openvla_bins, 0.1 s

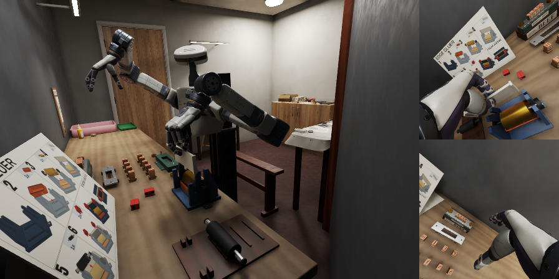R -450 -226 886, 6 96 26, -86 18 -47, 96, tips 15 -12 123, 21 106 124, 4 106 125, -13 107 122, -28 104 102. L -92 35 642, 6 97 25, 86 -18 48, 1, tips 15 -37 123, 23 -53 125, 6 -53 125, -10 -42 56, -22 -42 51. Base. Camera 370, -6 -96 -26

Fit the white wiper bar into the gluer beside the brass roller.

128 128 128 128 128 128 255 128 128 128 128 128 128 128 128 128 128 128 128 128 128 128 127 127 131 128 128 128 0 128 128 128 128 128 128 128 128 128 128 128 128 128 128 128 128 128 128
